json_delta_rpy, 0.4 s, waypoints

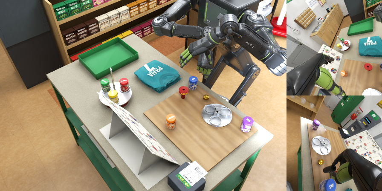R 296 174 967, 7 -5 -100, 65 76 0, 8, tips 16 31 124, 16 62 125, 7 45 63, -10 42 56, -22 41 51. L 466 268 1202, -1 0 -100, -77 64 1, 96, tips 15 12 123, 21 -106 124, 4 -106 125, -13 -107 122, -28 -104 102. Base. Camera 1109 924 1955, -34 -60 -73, -84 54 -6

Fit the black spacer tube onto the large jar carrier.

{"right": {"position": {"x": 0.3, "y": 2.3, "z": -0.6}, "rotation": {"roll": -0.1, "pitch": 0.0, "yaw": 0.0}, "grip": 0.00, "thumb": {"thumb_x": 1.9, "thumb_y": 13.0, "thumb_z": -4.0}, "index": {"index_x": 1.6, "index_y": -11.6, "index_z": -3.9}, "middle": {"middle_x": 0.0, "middle_y": 0.0, "middle_z": -0.1}, "ring": {"ring_x": 0.1, "ring_y": 1.5, "ring_z": -0.7}, "little": {"little_x": 0.1, "little_y": 0.7, "little_z": -0.8}}, "left": {"position": {"x": 0.6, "y": 3.0, "z": -0.9}, "rotation": {"roll": -0.2, "pitch": 0.0, "yaw": 0.1}}, "base": {"forward": 2.3, "left": 48.8, "turn_left": 8.9}}
